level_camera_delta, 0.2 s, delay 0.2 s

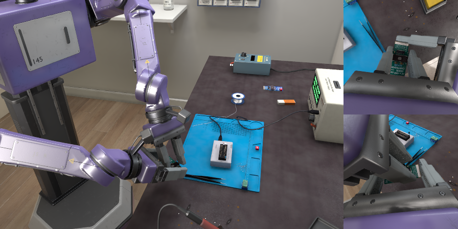R -23 531 570, 70 49 52, 59 0 -80, 80. L -15 524 563, 23 91 -33, -81 -1 -59, 36. Camera 615, -2 55 84, 100 4 0

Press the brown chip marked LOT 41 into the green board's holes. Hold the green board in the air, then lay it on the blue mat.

R500494499501500499490 L499507501501500500464
